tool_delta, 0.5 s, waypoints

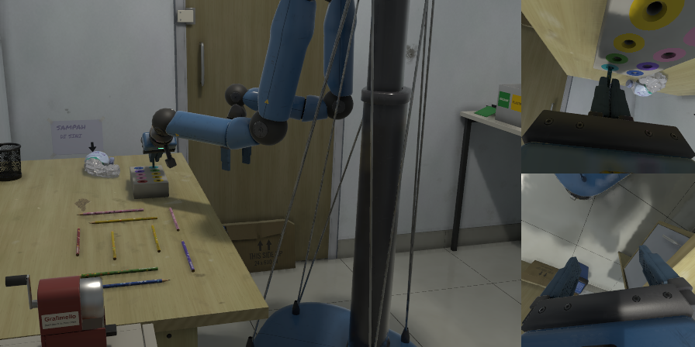R -71 535 1923, 0 100 0, -60 0 -80, 94. L -323 492 1831, -28 64 71, -93 0 -37, 6. Base. Camera 576, 0 28 96, 100 -1 0

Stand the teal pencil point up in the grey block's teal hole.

L500500500500500500516 B500500500
